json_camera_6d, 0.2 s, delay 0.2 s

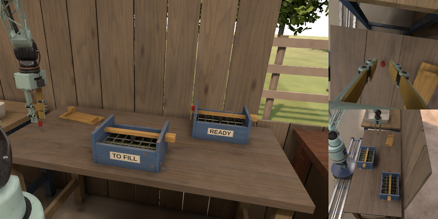R -672 36 1178, -5 93 37, 19 -35 92, 44. Base. Camera 580, 4 -93 -37
{"arm": {"position": [-0.672, 0.036, 1.178], "rotation": [-0.980, -0.112, 0.163, 0.192, -0.351, 0.916], "gripper": 0.044}, "base": [0.000, 0.000, 0.000]}

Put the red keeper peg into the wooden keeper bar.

{"arm": {"position": [-0.673, 0.059, 1.188], "rotation": [-0.980, -0.112, 0.163, 0.192, -0.351, 0.916], "gripper": 0.044}, "base": [0.000, 0.000, 0.000]}
